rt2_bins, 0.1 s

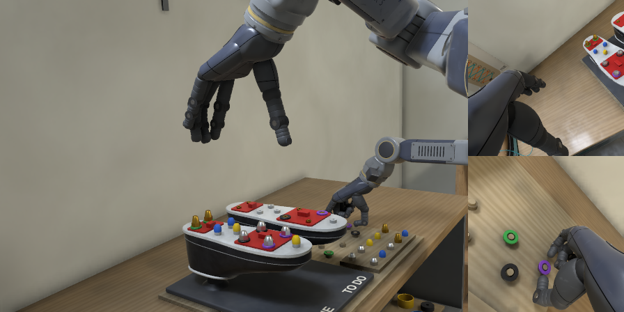R 583 -372 15, 0 -1 -100, 98 20 0, 19, tips 16 23 107, 17 71 108, 6 44 74, -10 41 66, -22 39 60. L 393 265 380, 0 0 -100, -100 0 0, 96, tips 15 12 123, 21 -106 124, 4 -106 125, -13 -107 122, -28 -104 102. Base. Camera 2 747 482, 64 -74 -20, -77 -64 -6

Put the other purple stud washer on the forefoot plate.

0 128 128 128 128 128 128 209 128 130 128 128 126 128 128 128 128 128 128 128 128 128 128 128 128 128 128 128 128 0 128 128 128 128 128 128 128 128 128 128 128 128 128 128 128 128 128 128
